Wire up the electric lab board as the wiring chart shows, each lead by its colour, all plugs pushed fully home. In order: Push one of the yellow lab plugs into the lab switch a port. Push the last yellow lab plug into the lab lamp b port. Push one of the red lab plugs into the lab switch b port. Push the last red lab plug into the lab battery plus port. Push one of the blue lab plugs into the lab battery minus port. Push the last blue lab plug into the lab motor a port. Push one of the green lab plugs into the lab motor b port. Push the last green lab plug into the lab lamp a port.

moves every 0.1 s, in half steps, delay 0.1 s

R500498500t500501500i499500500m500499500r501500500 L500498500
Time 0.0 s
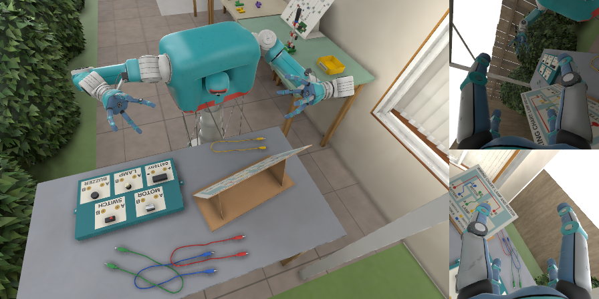C554 R433633373579508439439495421126t500427623i572500623m500572623r428500623e351661457 L562634403403507477481542589126t500573623i573500623m500427623r427500623e610675471

R501512492502500500500t500509500i491500500m500491500r509500500
R501534480504498497500t500512500i488500500m500488500r512500500
R511560468508496497500t500511500i489500500m500489500r511500500
R529584458511492496500t500508499i490500499m500490499r510500499
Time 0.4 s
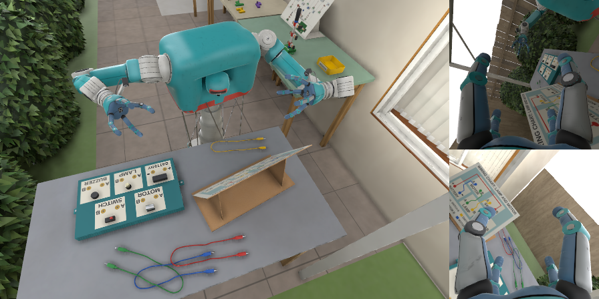C554 R433639370579508440440498420112t500437624i563500624m500563624r437500624e351662456 L562634403403507477481542589126t500573623i573500623m500427623r427500623e610675471

R552594459512488498500t500506500i490500500m500490500r510500500
R569590466510484500500t500505500i489500500m500489500r511500500
R583578476509480503500t500506500i488500500m500488500r512500500
R597566486507478507500t500507500i489500500m500489500r511500500
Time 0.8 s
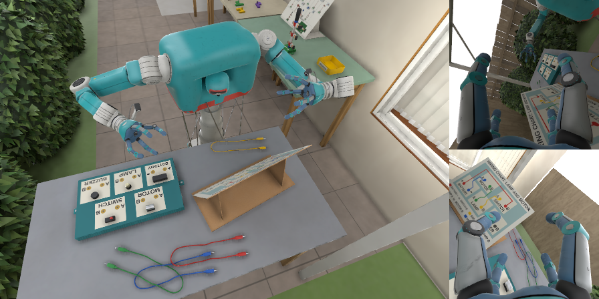C554 R446659362585511449448505415093t500445623i551500623m500551623r449500623e353667444 L562634402403507476481542589126t500573623i573500623m500427623r427500623e610675471

R609550498506474509500t500508500i489500500m500489500r511500500e519456385
R615534509504472510500t500508500i488500500m500488500r512500500
R608520516502474510500t500508500i488500500m500488500r512500500
R595512520500476510500t500508500i488500500m500488500r512500500e545434397
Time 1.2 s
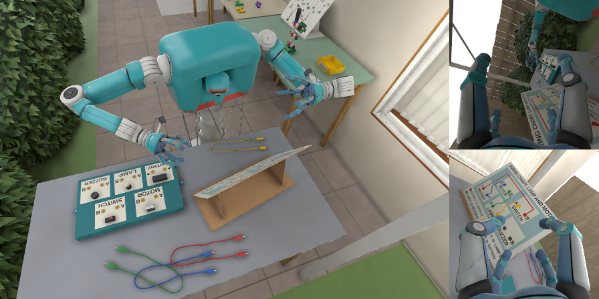C554 R470669362593518467465505406071t500454623i539500623m500539623r461500624e357659420 L562634402403507476481542589126t500573623i573500623m500427623r427500623e610675471

R585506524498478511500t500511500i487500500m500487500r513500500e549480417
R591506531496476513500t500512500i494500500m500494500r506500500e559552427
R604508541492472515500t500512500i494500500m500494500r506500500 L498496502
R610512550489470516500t500513500i496500500m500496500r504500500
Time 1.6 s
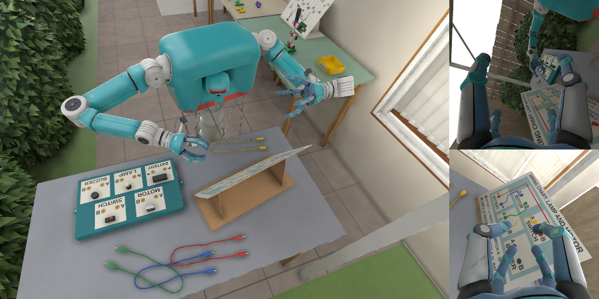C554 R490672368595526483482500402047t500466623i527500624m500527624r473500624e368656401 L562634403403507476481542589126t500573623i573500623m500427623r427500623e610675471

R607516557487468518500t500505499i489500497m500489497r511500497
R600522562483468519500t500502500i498500500m500498500r502500500
R596530565481468519500t500502500 L498498502
R589538570477468520500i503500501m500503501r497500501
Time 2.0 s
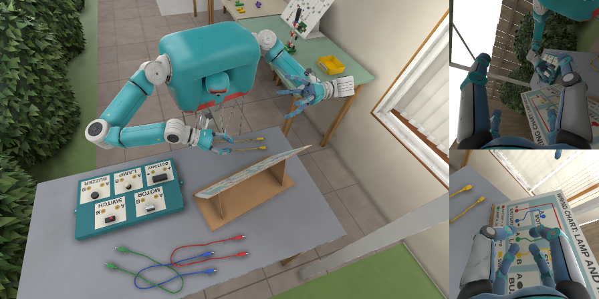C554 R513677381593538502507488401033t500474623i521500623m500521623r479500623e390670385 L562634403403507476481542589126t500573623i573500623m500427623r427500623e610675471

R583544573473468523500t500503500
R574554575469470523500
R567560574466468524500
R559566573462468525500
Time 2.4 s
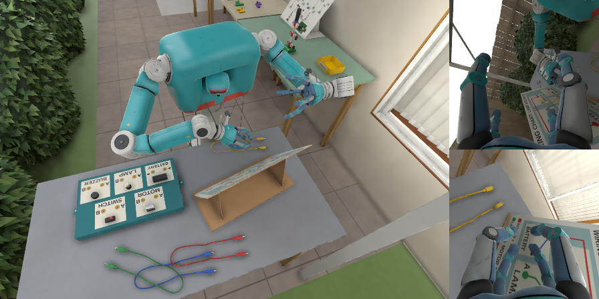C554 R531689396583555513533472410033t500477623i523500623m500523623r477500623e414675377 L562634403403507477481542589126t500573623i573500623m500427623r427500623e610675471

R552570570456468526500
R540560558457472521500
R527544540464478516500
R512524522479488510500
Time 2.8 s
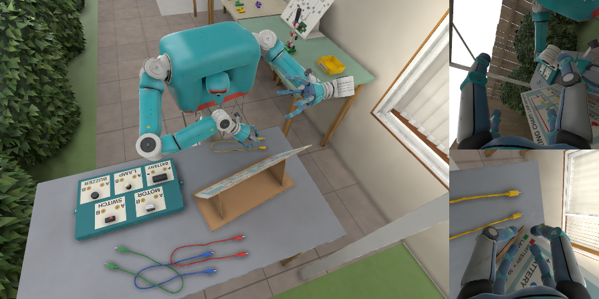C554 R541703409569571511557455432033t500477623i523500623m500523623r477500623e436676375 L562634403403507477481542589126t500573623i573500623m500427623r427500623e610675471

hold
hold
R498496500500500500500
R502498502
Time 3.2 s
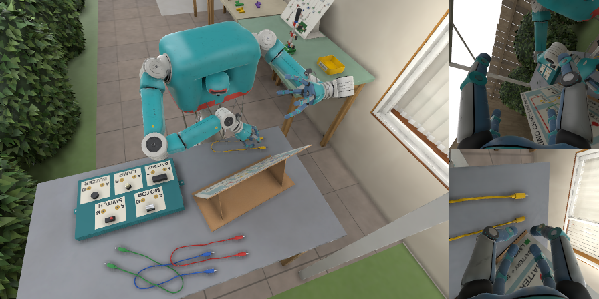C554 R542706411567574508561453437033t500477623i523500623m500523623r477500623e441675376 L562634403403507477481542589126t500573623i573500623m500427623r427500623e610675471

R522512508
R545532515
R551542514500498500500
R542544509
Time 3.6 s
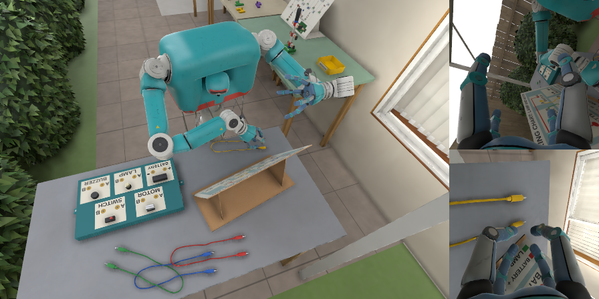C554 R549712413566574509562453437033t500477623i523500623m500523623r477500623e448679379 L562634403403507477481542589126t500573623i573500623m500427623r427500623e610675471

R525536506500498500500e520512513
R513528504
R504518501
R500512502
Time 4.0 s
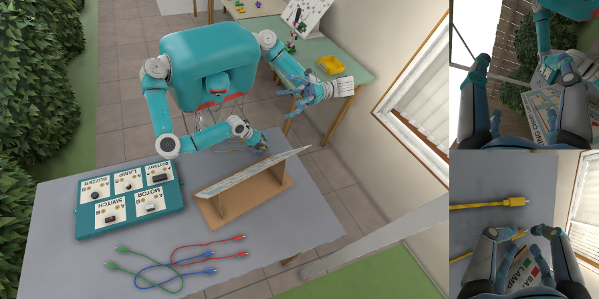C554 R553718413566575510562453438033t500477623i523500623m500523623r477500623e451680380 L562634403403507477481542589126t500573623i573500623m500427623r427500623e610675471

hold
hold
R498498502
hold
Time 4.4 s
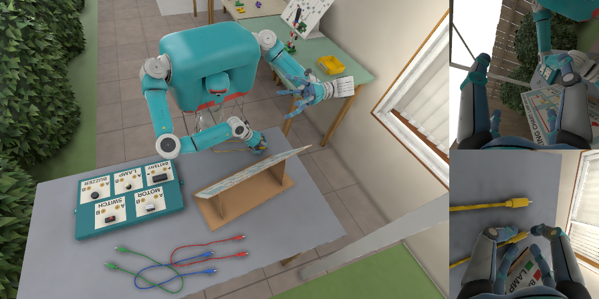C554 R553719413566574510562453438032t500477623i523500623m500523623r477500623e451681381 L562634403403507477481542589126t500573623i573500623m500427623r427500623e610675471

R498498502500502500500
R494496501500508500500
R492496501500510500500t500505500i495500500m500495500r505500500
R492500501
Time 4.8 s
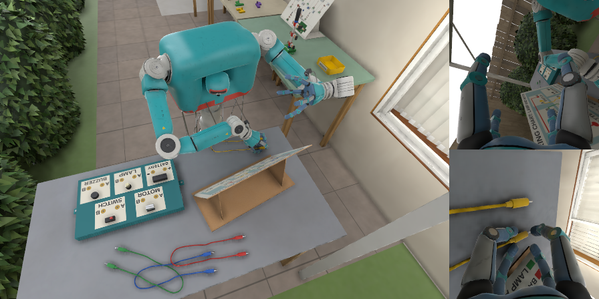C554 R552719413566574507560453435032t500477623i523500623m500523623r477500623e451682381 L562634403403507477481542589126t500573623i573500623m500427623r427500623e610675471

R496504503t500505500i494500500m500494500r506500500
R498504500t500505500i494500500m500494500r506500500
Rt500505500i494500500m500494500r506500500
R498500502t500505500i494500500m500494500r506500500
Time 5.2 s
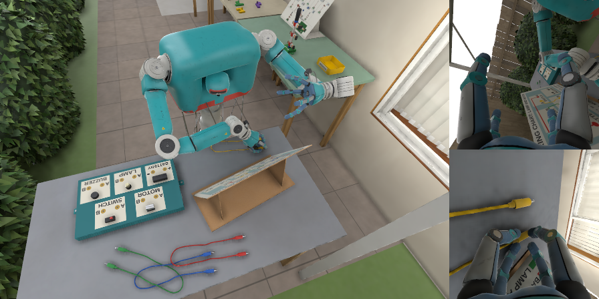C554 R552720413567574506559453435019t500484623i517500624m500517624r483500624e450683382 L562634403403507477481542589126t500573623i573500623m500427623r427500623e610675471

R498500502t500499500i494500500m500494500r500500499
Ri494500499m500494499
R500502502i494500499m500494499
Ri494500500m500494500
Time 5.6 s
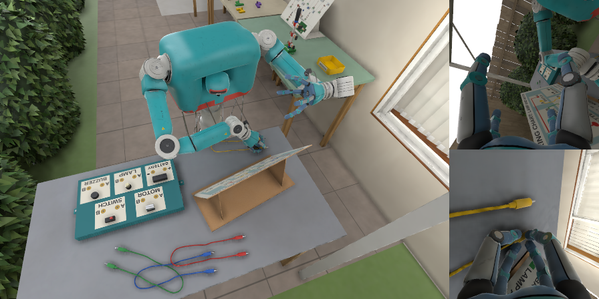C554 R552720414567574506559453435012t500485623i510500623m500510623r484500623e450684382 L562634403403507477481542589126t500573623i573500623m500427623r427500623e610675471

R498502500i495500500m500495500
Ri494500500m500494500
Rt500507497i488500492m500488492r510500495
R498504500t500516491i475500481m500475481r523500486
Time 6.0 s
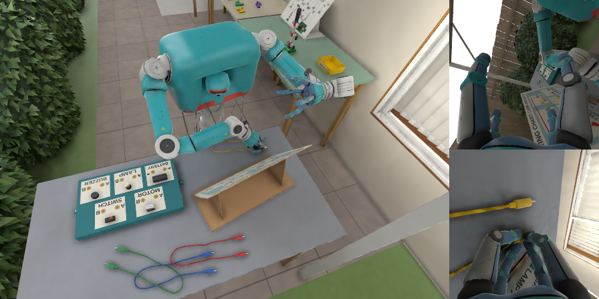C554 R552721414567574506559453435008t500485623i507500625m500507625r484500622e450684382 L562634403403507477481542589126t500573623i573500623m500427623r427500623e610675471

Rt500511494i482500486m500482486r517500491
R500502500t500505497i489500492m500489492r509500496
R500496500t500502500i492500495m500492495r506500498
R500482500t500501500i493500496m500493496r505500498
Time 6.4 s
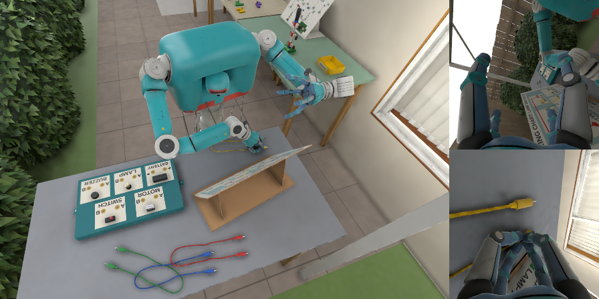C554 R552721414567574507559453435004t500488621i506500623m500506622r487500621e449684382 L562634403403507477481542589126t500573623i573500623m500427623r427500623e610675471

R496462499
R483442493498500500500t500503499i491500495m500491495r504500498
R464430482493502505500t500503498i489500494m500490494r505500498
R440424468484502515500t500501502i497500501m500497501r499500503e481428461
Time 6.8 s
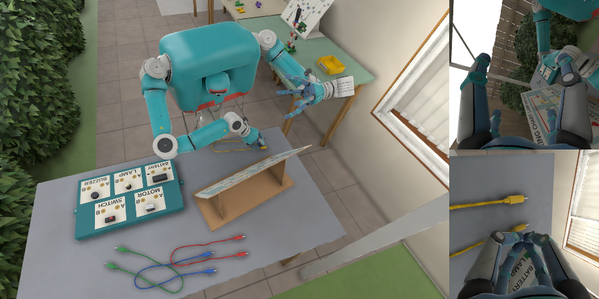C554 R549712412566575505559452435003t500490621i506500623m500506623r491500620e449681380 L562634403403507477481542589126t500573623i573500623m500427623r427500623e610675471

R420424459476502524500t500501502r499500503
R407434453472502529500r500500503
R400446448473502531500t500504501r503500501
R402456448475502533500t500505500r505500500
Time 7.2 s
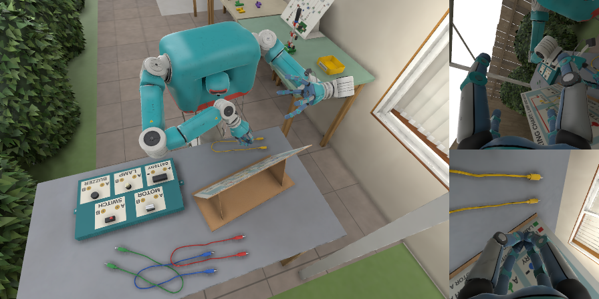C554 R531698402552585491567453442003t500490623i507500625m500507625r490500623e443664372 L562634403403507477481542589126t500573623i573500623m500427623r427500623e610675471

R435474466486502523500t500506500r506500500
Ri495500498m500495498r505500499
Rt500506497i490500495m500490495r507500496
Rr508500496
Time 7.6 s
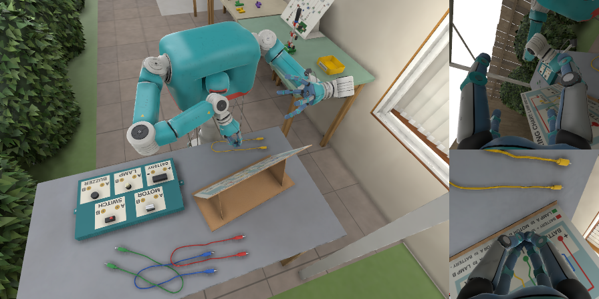C554 R520694396541590483572457445001t500493625i507500626m500507625r492500625e437655369 L562634403403507477481542589126t500573623i573500623m500427623r427500623e610675471

Rr507500496
R498496502t500506497r507500496
R498480502t500502498i495500496m500495496r503500497
R498460500t500492499i506500498m500506498r494500499
R498448500t500486500i515500498m500516498r486500499
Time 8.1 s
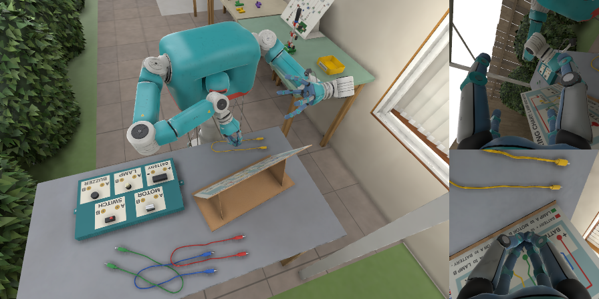C554 R520691396541590483572457445001t500493624i507500625m500507625r492500624e437654369 L562634403403507477481542589126t500573623i573500623m500427623r427500623e610675471

R498448502t500486500i516500499m500517499r485500500
R498464502t500489500
R500484502i507500500m500507500
hold
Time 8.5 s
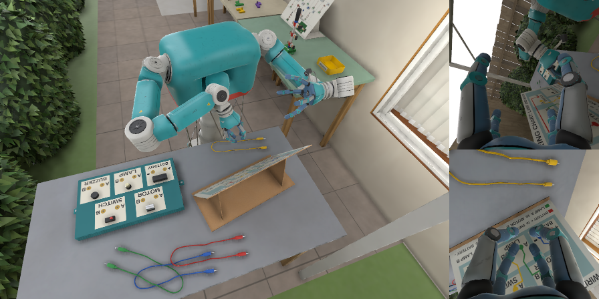C554 R520683396541590483572457445030t500478624i522500623m500522623r478500623e438648368 L562634403403507477481542589126t500573623i573500623m500427623r427500623e610675471

Rr499500500
hold
hold
hold
R498496502
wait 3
R512488512503500495500
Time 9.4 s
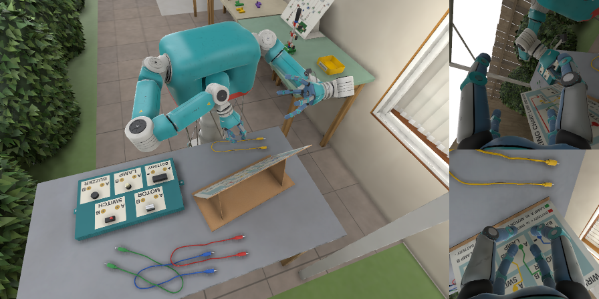C554 R520683396541590483572457445033t500476623i523500623m500523623r477500623e438648368 L562634403403507477481542589126t500573623i573500623m500427623r427500623e610675471

R531480525508500488500
R551492538515500481500
R563514548522502472500
R563540550523504470500
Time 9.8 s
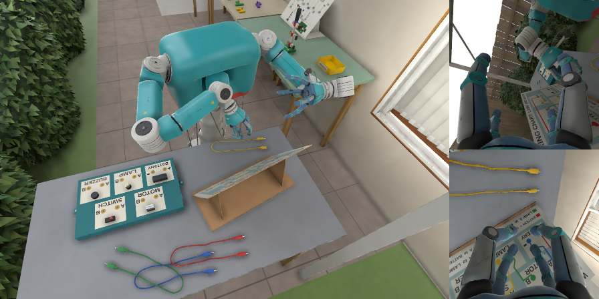C554 R528681402550586490567454441033t500476623i523500623m500523623r477500623e442650369 L562634403403507477481542589126t500573623i573500623m500427623r427500623e610675471

R558558545522506472500
R547574537518508477500
R536582530515508481500
R524572520
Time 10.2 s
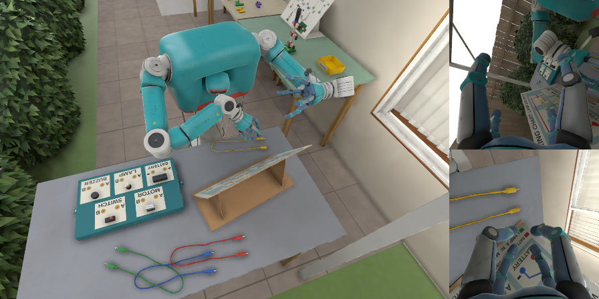C554 R541698412566575500554453430033t500476623i523500623m500523623r477500623e446672375 L562634403403507477481542589126t500573623i573500623m500427623r427500623e610675471

R512552512e501534516
R505526505500500498500e497512507
hold
hold
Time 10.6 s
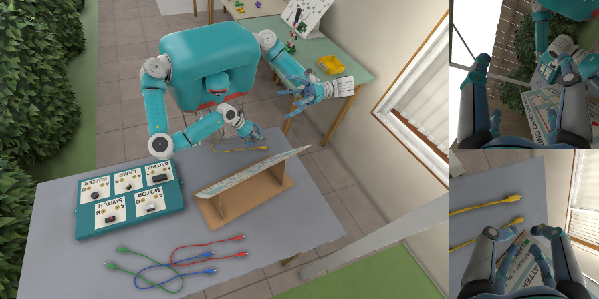C554 R543705414567574500552452430033t500476623i523500623m500523623r477500623e446677377 L562634403403507477481542589126t500573623i573500623m500427623r427500623e610675471

R498498500
R502502502
R520520499500494502500
R538540498500490502500
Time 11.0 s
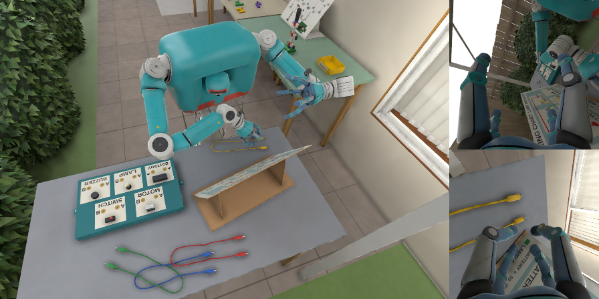C554 R544706413567574500553452430033t500476623i523500623m500523623r477500623e446677377 L562634403403507477481542589126t500573623i573500623m500427623r427500623e610675471

R542546499500488500500
R537544504500488500500
R523534504500492500500
R511526502500496500500
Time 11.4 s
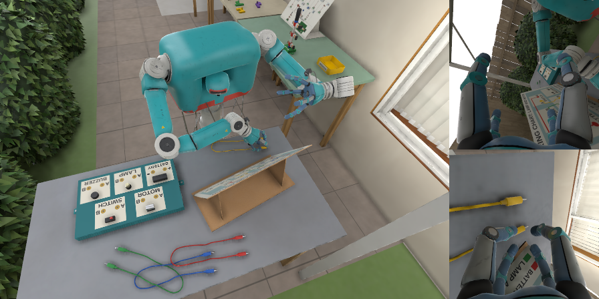C554 R553716413566575506559453434033t500476623i523500623m500523623r477500623e451680380 L562634403403507477481542589126t500573623i573500623m500427623r427500623e610675471

R502518502500498500500
R500510502
hold
hold
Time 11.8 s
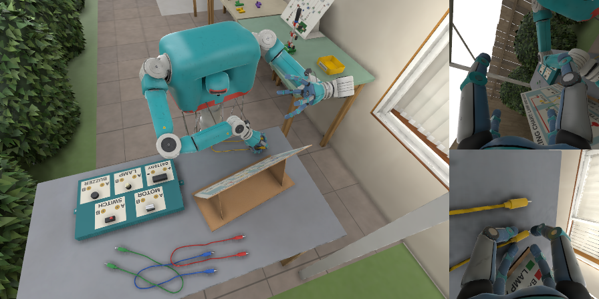C554 R553720414566575507560453435032t500478623i523500623m500523623r477500623e451681381 L562634403403507477481542589126t500573623i573500623m500427623r427500623e610675471

hold
R498500500500504500500
R496498501500506500500t500503500i496500500m500496500r504500500
R496502501t500504500i495500500r505500500
R498504502m500495500
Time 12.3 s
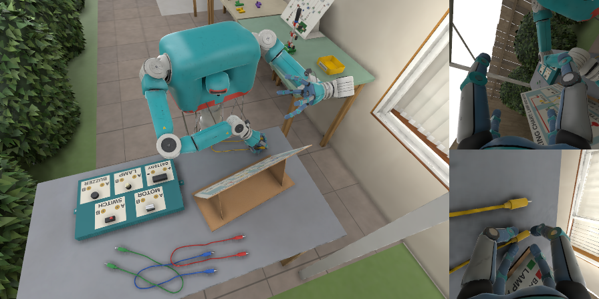C554 R553720414566575506559453434029t500479623i522500623m500522623r478500623e451682382 L562634403403507477481542589126t500573623i573500623m500427623r427500623e610675471

R500504502t500504500i495500500m500495500r505500500
Rt500503501i495500500m500495500r504500500
R500502500t500503501i495500500m500495500r504500501
R498502500t500498501i495500500m500495500r499500501
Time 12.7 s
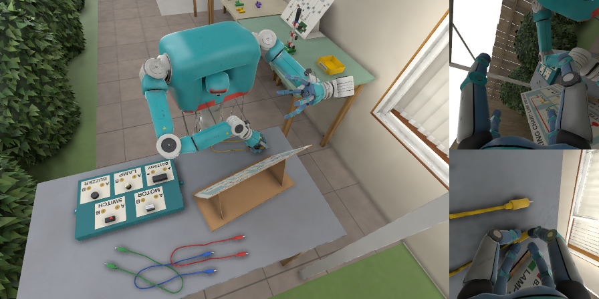C554 R553721414566575506559453434018t500485623i517500623m500517623r484500623e451683382 L562634403403507477481542589126t500573623i573500623m500427623r427500623e610675471

Ri495500500m500495500
R498504500i495500500m500495500r498500500
Ri494500500m500495500
R498504500i494500500m500495500
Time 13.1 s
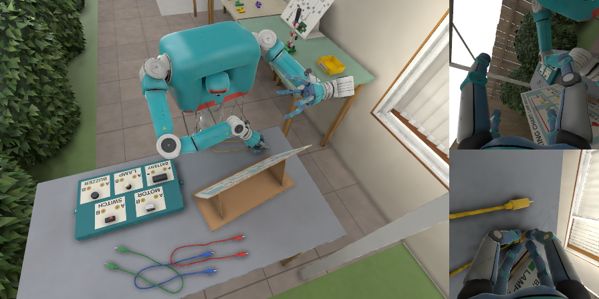C554 R553721414567574506558453434012t500485622i511500624m500511623r485500623e451683382 L562634403403507477481542589126t500573623i573500623m500427623r427500623e610675471

R498506500i494500500m500494500
Ri494500500m500494500
Rt500498501i496500499m500495499r499500500
Rt500504499i490500494m500491494r508500497
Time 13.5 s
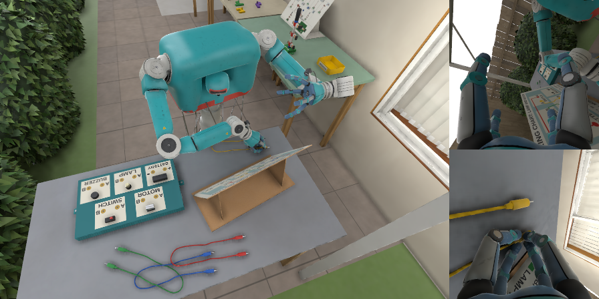C554 R553721414567574506558453434009t500485622i507500625m500508625r485500623e451683382 L562634403403507477481542589126t500573623i573500623m500427623r427500623e610675471

Ri490500493
R498504500t500504499i489500494m500490494
R500490500m500491495
R498472498
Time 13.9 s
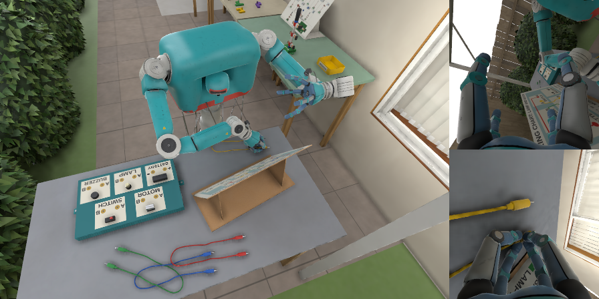C554 R553721414567574506558453434006t500487622i507500624m500507623r487500622e451683382 L562634403403507477481542589126t500573623i573500623m500427623r427500623e610675471

R487448494498502500500t500503498r506500497
R469432487494500503500t500503499i489500494m500489495r505500498e487456470
R445424473486500511500t500500502i497500500m500497500r498500503e479434461
R422422460477502518500t500500503m500496500r499500503e469420459
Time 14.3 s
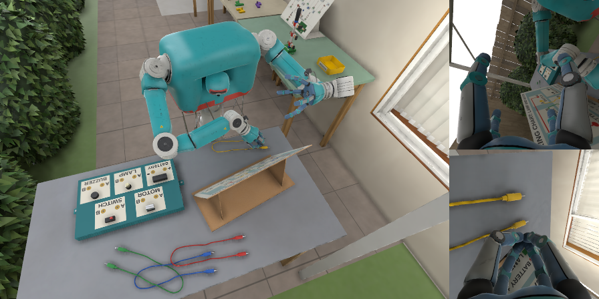C554 R548710411565576503559452435003t500490621i505500624m500507624r492500620e450678379 L562634403403507477481542589126t500573623i573500623m500427623r427500623e610675471

R407430455471500523500t500501502i497500499r500500502
R400442450472500527500t500504501r503500501
R398454448472500529500t500506500r505500500
R431472465481500519500t500506500r505500500
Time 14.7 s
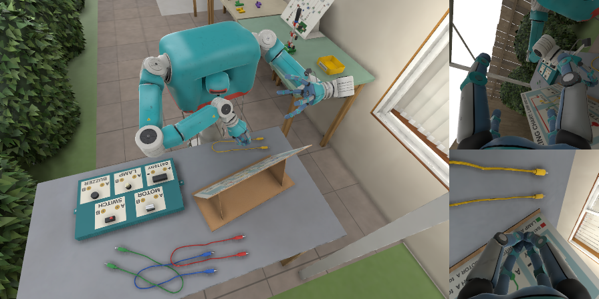C554 R528696400551585487567451444003t500491624i507500625m500507625r491500623e441661371 L562634403403507477481542589126t500573623i573500623m500427623r427500623e610675471

R474488488t500506499i494500497m500494497r506500499
R496496499t500506497i490500495m500490495r507500496
Rt500506496r508500496
Ri491500495r507500496
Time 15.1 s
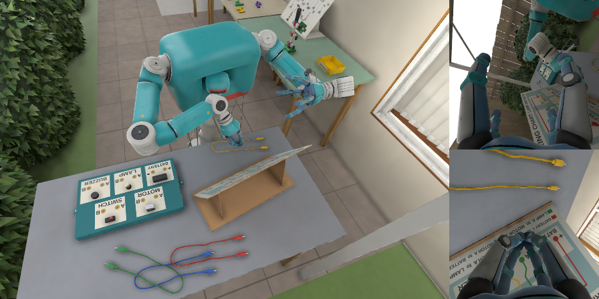C554 R522694397546587482570452447001t500493625i507500625m500507625r493500624e436655369 L562634403403507477481542589126t500573623i573500623m500427623r427500623e610675471

Rt500506497i490500495r507500496
R498484502t500503498i494500496m500494496r505500497
R498462502t500495499i504500498m500504498r496500499
R498448502t500487499i514500498m500514498r487500499
R500446502t500485500i517500499m500517499r485500500
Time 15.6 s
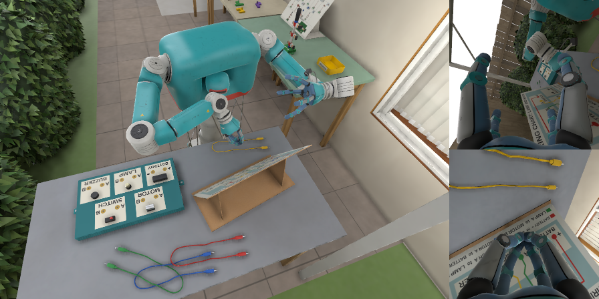C554 R522691397546587482570452447002t500492624i507500624m500507624r492500624e436653369 L562634403403507477481542589126t500573623i573500623m500427623r427500623e610675471

R500460502t500488500m500514500r487500500
R498480500
Ri503500500m500503500
hold
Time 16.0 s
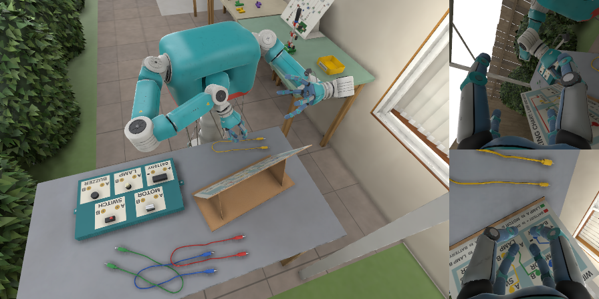C554 R522683397546587482570452447031t500477623i523500623m500522623r478500623e437648368 L562634403403507477481542589126t500573623i573500623m500427623r427500623e610675471

R500498502
R510492509502498498500
R521482517507498495500
R540488530514496487500
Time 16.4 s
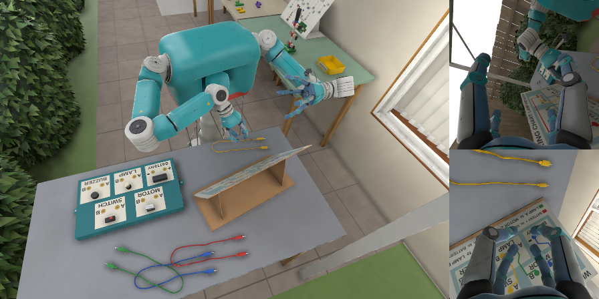C554 R524681399547587484570452447033t500477623i523500623m500523623r477500623e439648368 L562634403403507477481542589126t500573623i573500623m500427623r427500623e610675471

R554506542523494480500
R560532545529494477500
R556552543527498477500
R547568537521500480500
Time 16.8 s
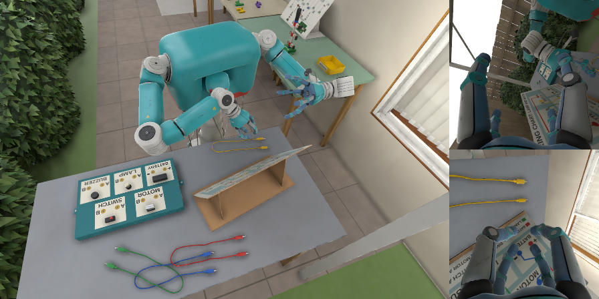C554 R535686406559581500565452441033t500477623i523500623m500523623r477500623e443656370 L562634403403507477481542589126t500573623i573500623m500427623r427500623e610675471

R537580528516500485500
R526574520510502490500
R514558512e497542517
R505536507500500498500
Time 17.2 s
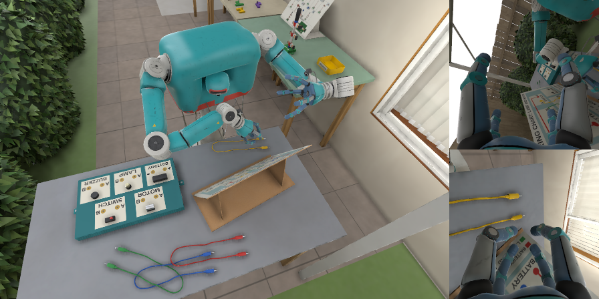C554 R543702412566575507560453435033t500477623i523500623m500523623r477500623e444673375 L562634403403507477481542589126t500573623i573500623m500427623r427500623e610675471

R501514504
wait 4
R498496500
hold
hold
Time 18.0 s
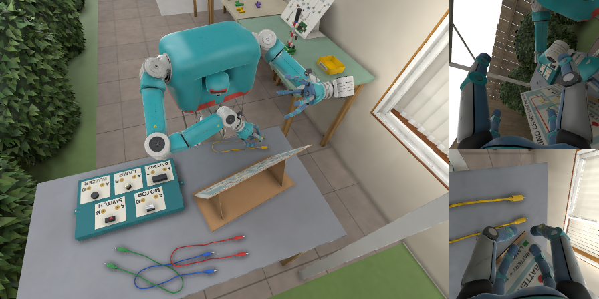C554 R543705412567574507560452436033t500477623i523500623m500523623r477500623e444675376 L562634403403507477481542589126t500573623i573500623m500427623r427500623e610675471

R504500501
R527518506
R550540508502502500500
R550548508
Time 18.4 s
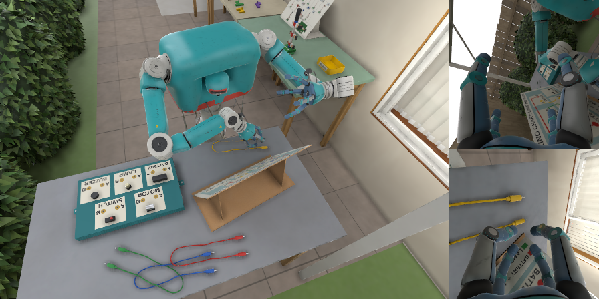C554 R547708413567574507560452436033t500477623i523500623m500523623r477500623e446676377 L562634403403507477481542589126t500573623i573500623m500427623r427500623e610675471

R539544505500502500500
R523534504
R511526504
R502516502
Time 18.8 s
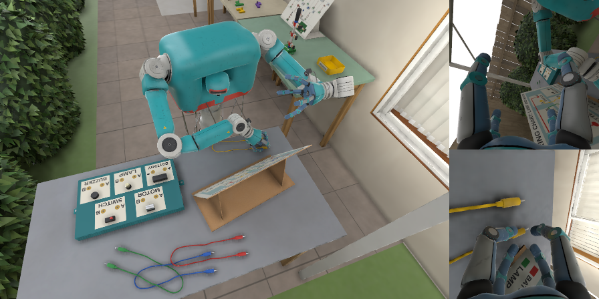C554 R555718414566574507559453435033t500477623i523500623m500523623r477500623e452682382 L562634403403507477481542589126t500573623i573500623m500427623r427500623e610675471

R500510502
hold
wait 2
R500502502t500504500i495500500m500495500r504500500
hold
